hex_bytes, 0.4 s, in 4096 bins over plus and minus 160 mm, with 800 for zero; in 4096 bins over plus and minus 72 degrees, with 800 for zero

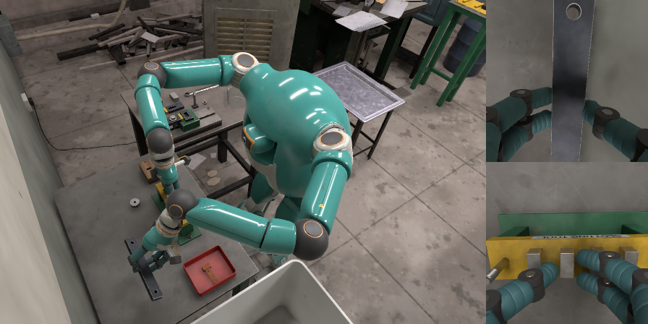R -188 921 681, 2 100 -1, 58 -2 -81, 15, tips 0 -16 145, 12 17 146, -12 16 146. L -212 871 406, -45 85 -26, -71 -52 -48, 21, tips 0 20 145, 12 -18 146, -12 -18 146. Base. Camera 1033, 4 74 67, 100 -5 0

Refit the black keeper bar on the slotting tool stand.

7A77AE608801805740B8180074E80E8008A97FD8008A38006806F874A87F80D801F2D800800800800800800800800800800800800
